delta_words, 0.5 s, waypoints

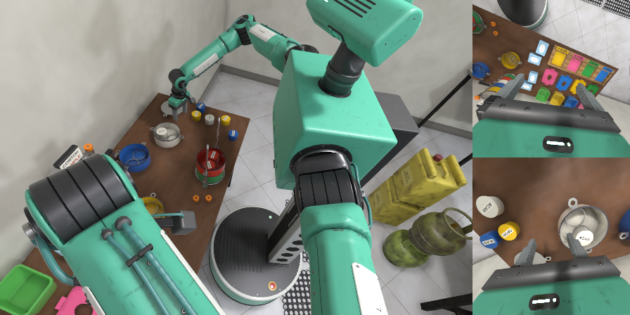R -173 864 939, -1 100 0, -50 0 -87, 64. L -116 433 110, -1 100 -1, -6 -1 -100, 110. Base. Camera 1747, 11 78 62, 99 -13 0

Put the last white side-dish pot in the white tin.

R right 149 down 49 away 92 cw 35 L left 1 tipaway 0 B500500500
